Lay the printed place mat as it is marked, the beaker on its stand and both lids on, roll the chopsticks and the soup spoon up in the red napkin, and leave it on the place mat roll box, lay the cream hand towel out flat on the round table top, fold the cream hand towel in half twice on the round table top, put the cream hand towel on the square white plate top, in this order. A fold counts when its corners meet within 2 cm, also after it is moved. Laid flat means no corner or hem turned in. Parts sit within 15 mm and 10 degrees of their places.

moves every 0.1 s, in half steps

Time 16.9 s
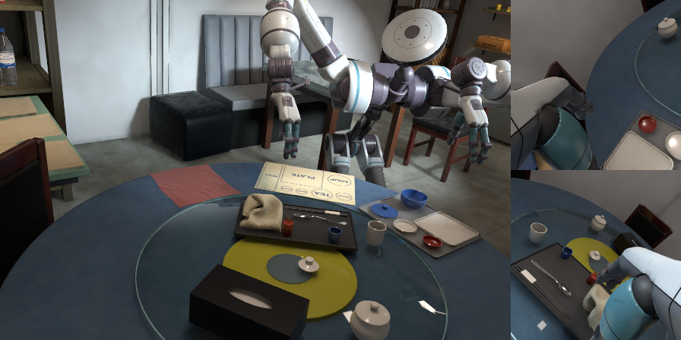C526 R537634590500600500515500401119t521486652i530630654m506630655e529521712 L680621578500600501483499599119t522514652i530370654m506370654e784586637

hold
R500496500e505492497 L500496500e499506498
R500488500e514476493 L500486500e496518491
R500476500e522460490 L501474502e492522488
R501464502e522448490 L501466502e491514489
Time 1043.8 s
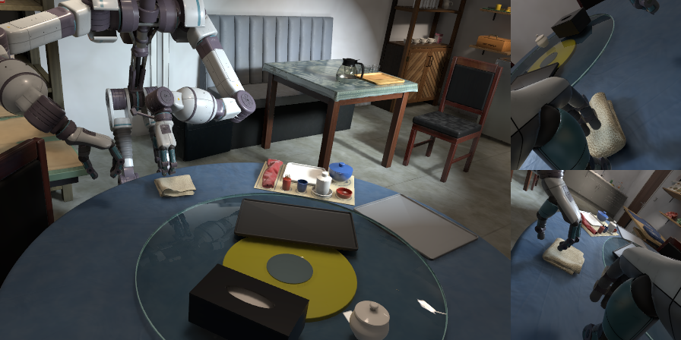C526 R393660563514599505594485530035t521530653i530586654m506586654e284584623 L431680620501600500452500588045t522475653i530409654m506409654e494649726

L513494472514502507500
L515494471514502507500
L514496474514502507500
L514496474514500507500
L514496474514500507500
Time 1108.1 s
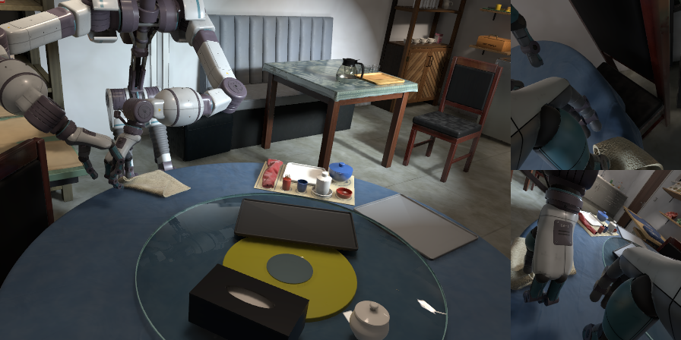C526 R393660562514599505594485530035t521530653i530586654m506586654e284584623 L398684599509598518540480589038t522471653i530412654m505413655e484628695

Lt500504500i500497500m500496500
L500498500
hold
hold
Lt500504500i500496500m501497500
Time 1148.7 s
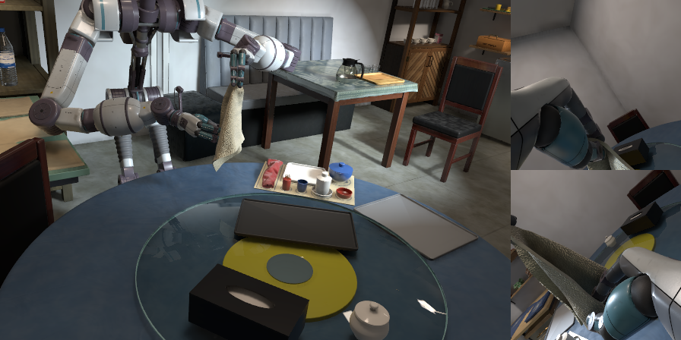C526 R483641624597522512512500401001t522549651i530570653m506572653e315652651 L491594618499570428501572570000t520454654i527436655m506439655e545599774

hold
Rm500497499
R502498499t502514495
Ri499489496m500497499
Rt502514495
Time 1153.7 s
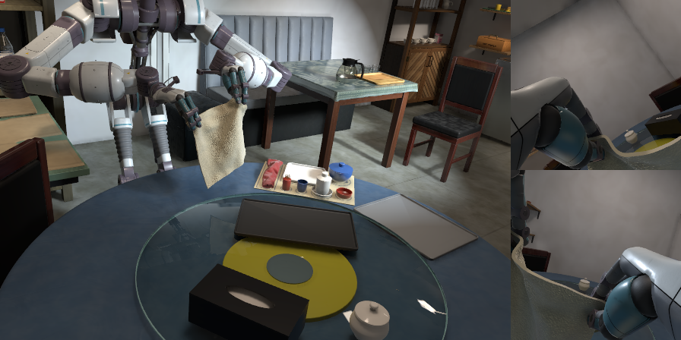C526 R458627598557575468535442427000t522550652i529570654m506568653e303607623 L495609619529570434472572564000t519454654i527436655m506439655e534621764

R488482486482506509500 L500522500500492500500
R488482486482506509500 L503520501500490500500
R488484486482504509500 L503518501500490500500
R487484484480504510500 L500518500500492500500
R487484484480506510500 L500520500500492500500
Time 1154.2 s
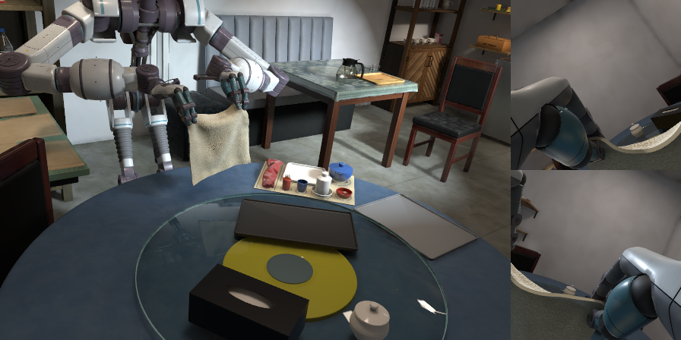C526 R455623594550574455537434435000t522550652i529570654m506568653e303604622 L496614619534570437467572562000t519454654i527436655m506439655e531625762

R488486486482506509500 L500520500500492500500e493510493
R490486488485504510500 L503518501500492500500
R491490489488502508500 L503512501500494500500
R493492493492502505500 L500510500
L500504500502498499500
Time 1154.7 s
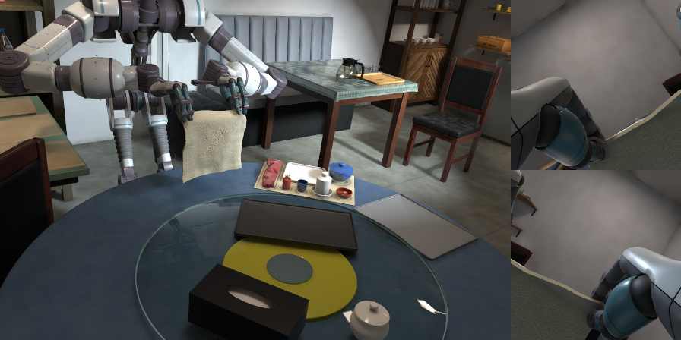C526 R452619591543570443541429443000t522550652i529570654m506568653e303603621 L496618619537570439464572560000t520454654i527436655m506439655e530628761

hold
hold
hold
hold
hold
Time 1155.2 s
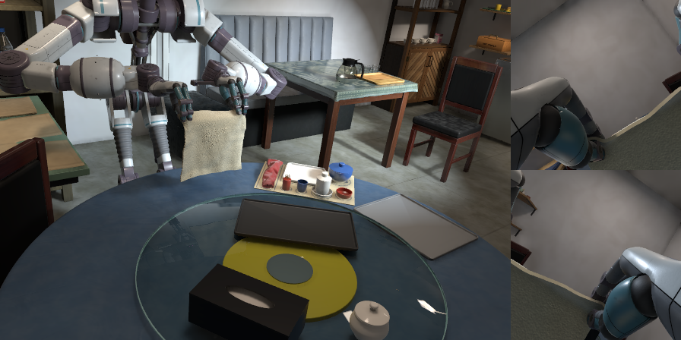C526 R452619590542570442541429443000t522550652i529570654m506568653e303603621 L496619619538570439464571560000t520454654i527436655m506439655e529628761

hold
hold
hold
hold
hold
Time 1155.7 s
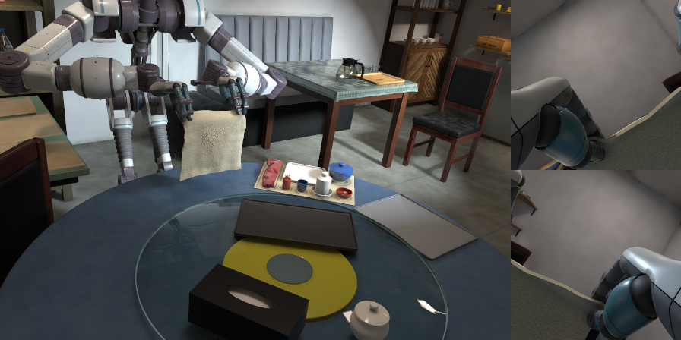C526 R452619590542570442541429443000t522550652i529570654m506568653e303603621 L496618619538570439464571560000t520454654i527436655m506439655e529628761

hold
hold
hold
hold
hold
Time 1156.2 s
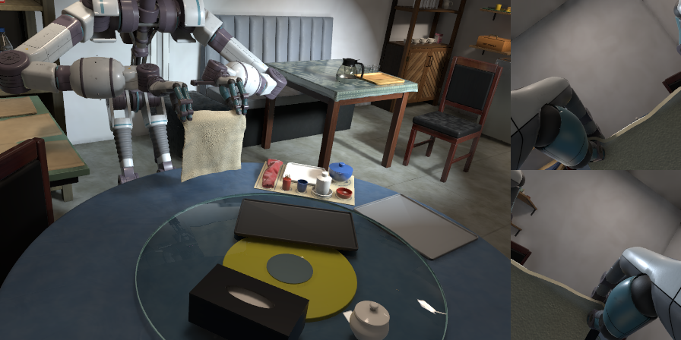C526 R452619590542570442541429443000t522550652i529570654m506568653e303603621 L496618619538570439464571560000t520454654i527436655m506439655e529628761

hold
R499504498 L503504501
R499510498e500498500 L503508501
R497518499e498502501 L502518503
R497522499e498506504 L502524503
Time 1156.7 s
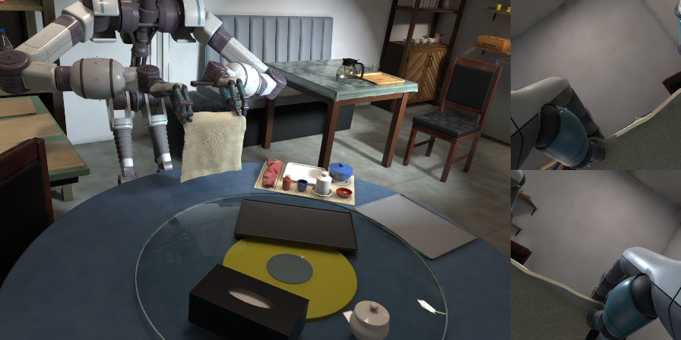C526 R452621590542570442541429443000t522550652i529570654m506568653e303603621 L496620619538570439464572560000t520454654i527436655m506439655e529629761

R496528501500502500500e499512506 L502530503
R496526501 L502526503
R496530501 L503528505
R496530501 L503528505501500502500
R494530502 L502530506
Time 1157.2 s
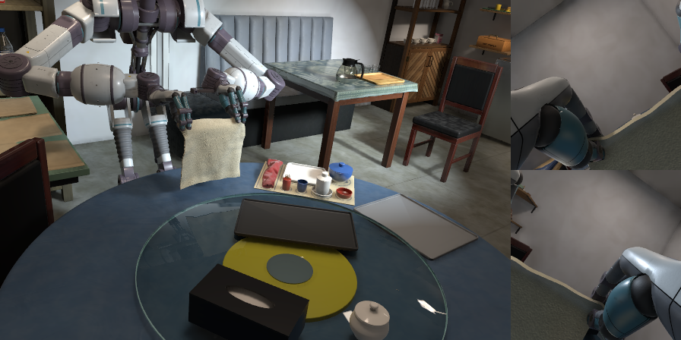C526 R452628591542570442540429443000t522550652i530570654m506568653e303606622 L496627620537570439463571560000t520454654i527436655m506439655e528631764

R493528504 L500528507
R492528505 L499526510
R491526508e493506504 L498526511e500504514
R489526509 L497526514
R488526510 L495526515
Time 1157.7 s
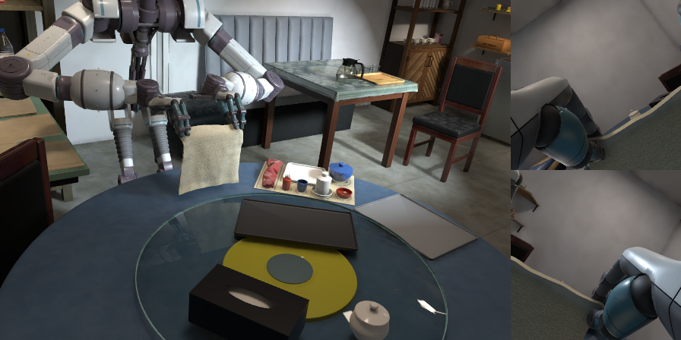C526 R450634593542570442541428443000t522550652i530570654m506568653e302609624 L495633621537570439463571560000t520454654i527436655m506439655e527633767

R488528510501502502500 L494526513
R488528510 L494526513
R490526511 L494526513
R490526511 L495526515
R490526511 L497526514
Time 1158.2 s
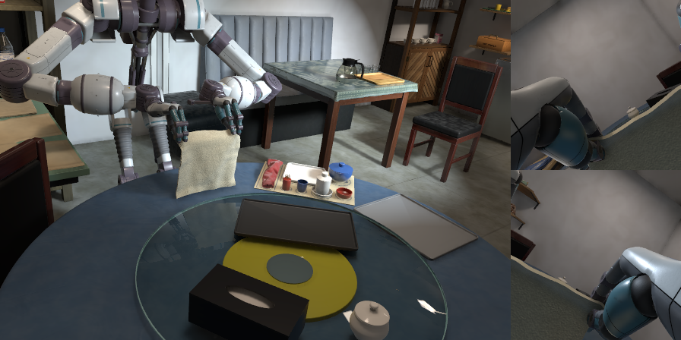C526 R448641596541570442541429443000t522550652i530570654m506568653e300613626 L492640625537571439463571560000t520454654i527436655m506439655e525637771

R490526511e492506505 L497526514e499504513
R489526509 L497524514e499502513
R489528509 L495526515e497504514
R488526510 L495528515e495508515
R489526512 L495528515e495508515
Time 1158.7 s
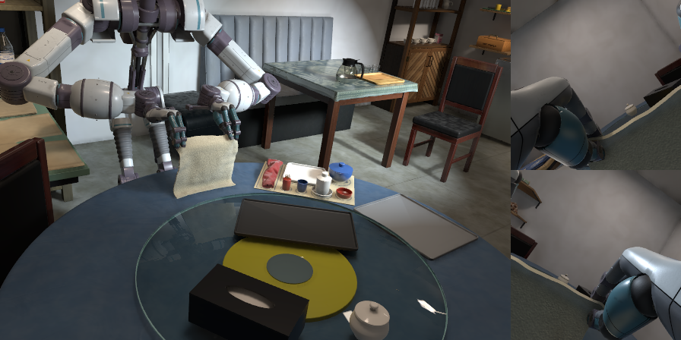C526 R446647599541570442541429443000t522550652i530570654m506568653e299615628 L490647628537571439463571560000t520454654i527436655m506439655e524638774

R490526511 L497526514e494508513
R490526511 L497524514e494506513
R488528510 L497526514e494506513
R488526510 L494524513e494506513
R488526510 L495526515e494508513
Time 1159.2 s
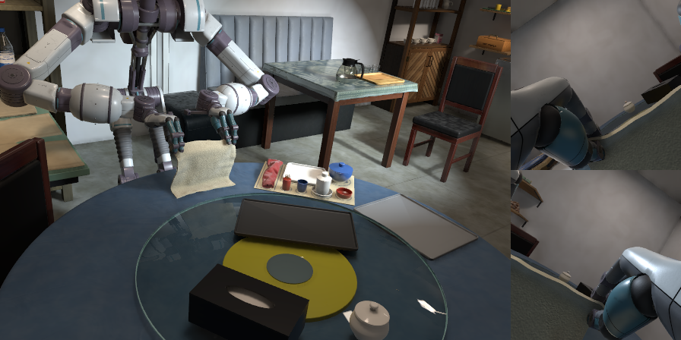C526 R444653602541570442541429443000t522550652i530570654m506568653e298618630 L488653631537570439463571560000t520454654i527436655m506439655e522640777

R489526512 L494526516e495508515
R487524513 L495524518e495506515
R488520515 L495520518e495504515
R487520516 L493522519e495506515
R487522516 L493522519e495506515
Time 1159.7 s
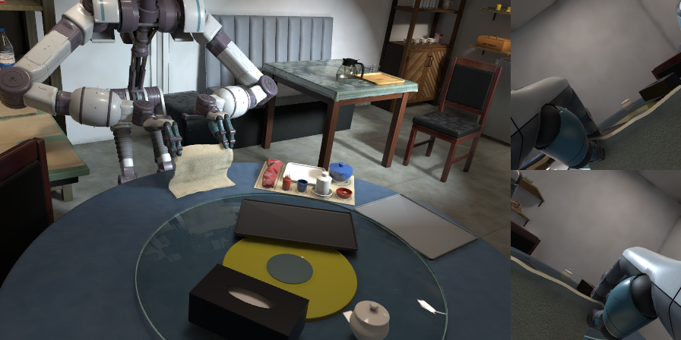C526 R442658606541570442541429443000t522550652i530570654m506568653e296620632 L486658635537570439463571560000t520454654i527436655m506439655e521642780

R489516509 L496514512
hold
hold
hold
hold
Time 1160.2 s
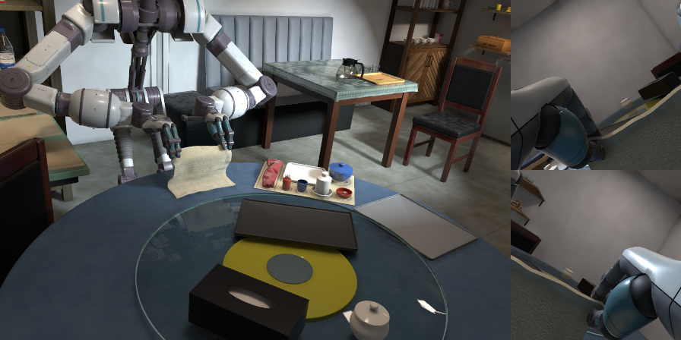C526 R441661607541570442541429443000t522550652i530570654m506568653e295621633 L485660636537571439463571560000t520454654i527436655m506439655e520643781

hold
L504500502
R496504501 L502504506
R491512508 L498512511
R487518513 L494520516
R484522515 L493522519
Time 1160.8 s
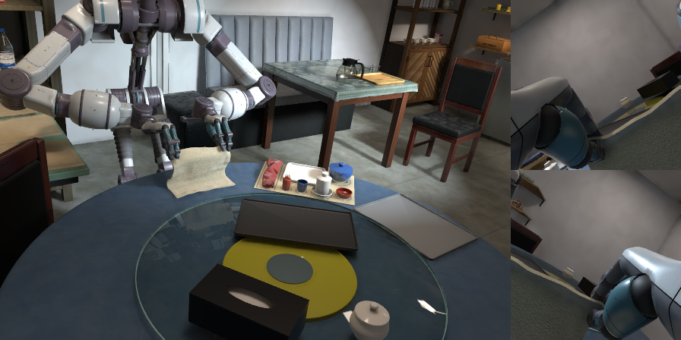C526 R439663609541570442541429443000t522550652i530570654m506568653e295622633 L484663638537571439463571560000t520454654i527436655m506439655e520644783

R485522514 L491520520
R485522514 L491520520
R485520514 L491522520
R485522517 L493522519e496502512
R487522516 L492522517e498502511
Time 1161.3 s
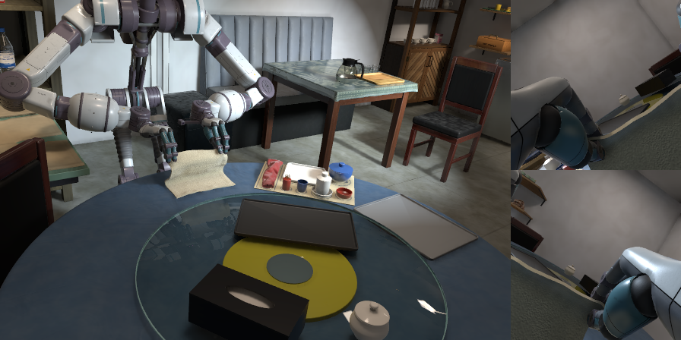C526 R437668614541570442541429443000t522550652i530570654m506568653e293625636 L481668643537570439463571560000t520454654i527436655m506439655e518646786

R485522514 L492522517e496502512
R485524514 L491522520e494504513
R485522514 L491522520
R487522516 L491522520
R487522516e492502505 L492522517
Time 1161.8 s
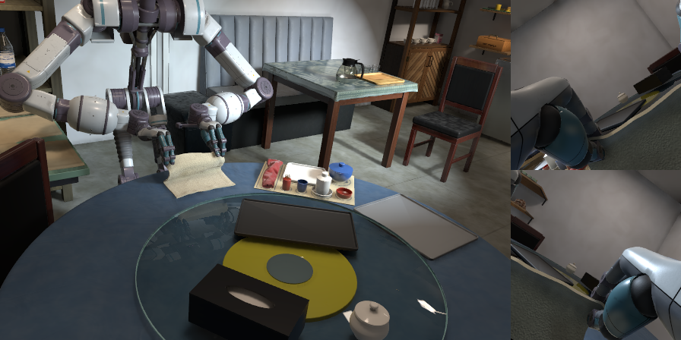C526 R434674618541570442541429443000t522550652i530570654m506568653e291627639 L478673647537571439463571560000t520454654i527436655m506439655e516647789

R485522517 L492520517
R485520514 L492518517
R485520514502500499500 L493518519
R487516513 L493516519
R487514513 L494514516
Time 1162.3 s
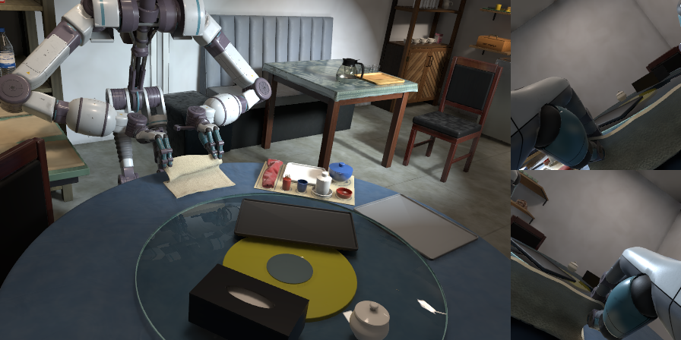C526 R431678622542570442540429442000t522550652i530570654m506568653e290629641 L475678651537571439463571560000t520454654i527436655m506439655e514648793

R487514513 L494514516
R487514513 L494514516
R487514513 L492514517
R487514513 L492514517e500500507
R487512513 L492514517
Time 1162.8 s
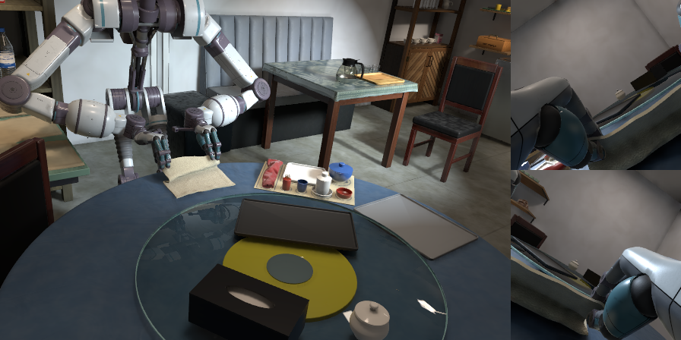C526 R429681626541570442540429442000t522550652i530570654m506568653e288630643 L473681655537571439463571560000t520454654i527436655m506439655e513649795

R487512513e495500503 L494512516
R487512513e497500502 L494512516
R487514513 L494512516
R488516515 L494514516
R487512513 L494512516
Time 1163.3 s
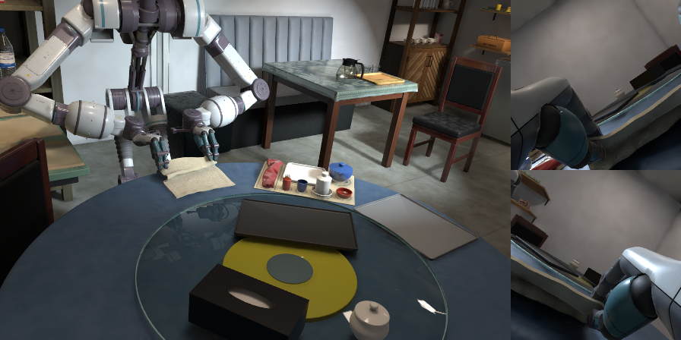C526 R426684630542570442540429443000t522550652i530570654m506568653e287631644 L470684659537570439463571560000t520454654i527436655m506439655e512650797

R487514513 L492514517
R487514513 L492514517
R489512512 L494514516
R489510509 L495512515
R491508508 L498508511
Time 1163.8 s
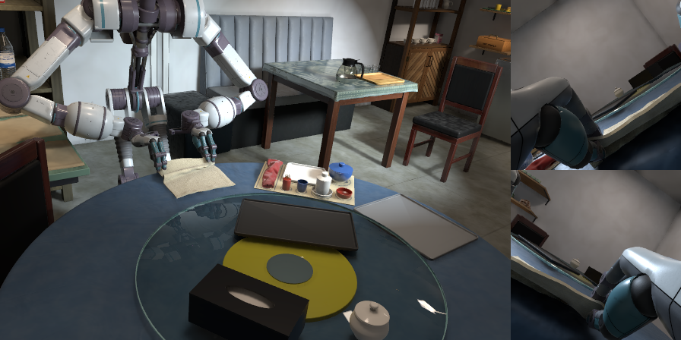C526 R424687633541570442540429443000t522550652i530570654m506568653e286633646 L468687662537571439463571560000t520454654i527436655m506439655e511651800

R493506504 L500504507
L502502503
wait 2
R496502501 L502502503
R495502503 L501502504
R492502505 L498500508
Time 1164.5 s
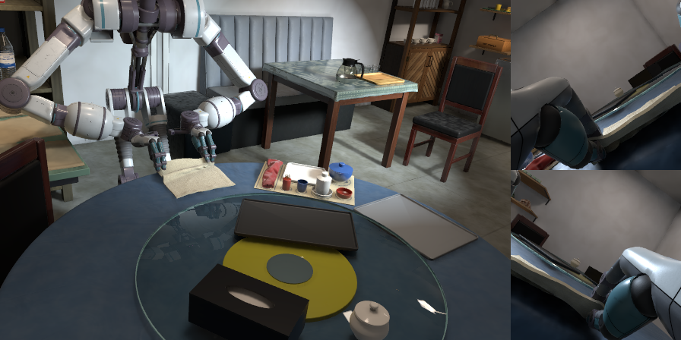C526 R423688634541570442540429442000t522550652i530570654m506568653e285633647 L468687663537571439463571560000t520454654i527436655m506439655e510651801

R489502509 L496500512e504496502
R488502510 L495502515
R487502513e496496501 L497502517
R486500512 L495502518
R486500512 L495502518
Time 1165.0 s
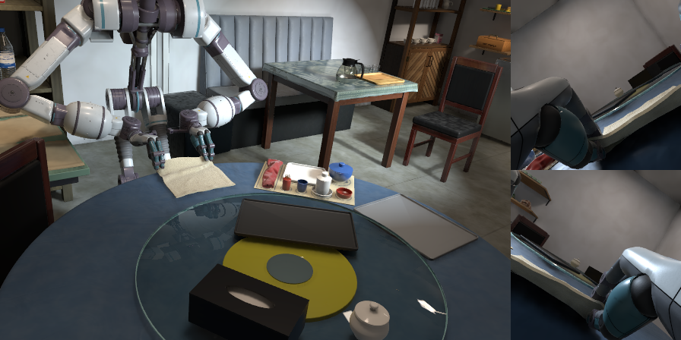C526 R421688637542570442540429443000t522550652i530570654m506568653e284633647 L466687666537570439463571560000t520454654i527436655m506439655e510651802

R488502510 L494504516
R488504510 L495504515
R489506509 L497506514
R489508509 L499506513
R491508508 L498506511
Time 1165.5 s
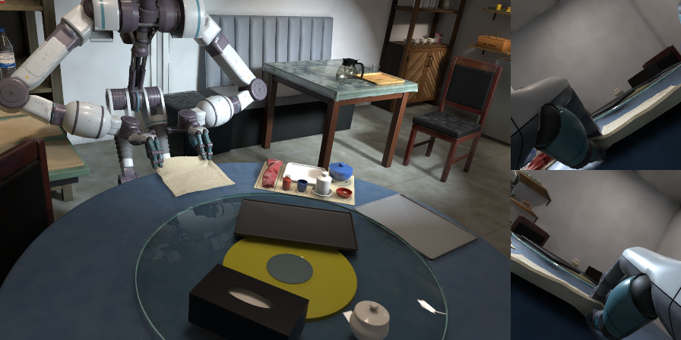C526 R419689641542570442540429443000t522550652i530570654m506568653e283634649 L464688670537571439463571560000t520454654i527436655m506439655e509651804

R490506507 L498506511
R490506507 L498506511
R490506507 L498506511
R492506505 L501506509
L502504506
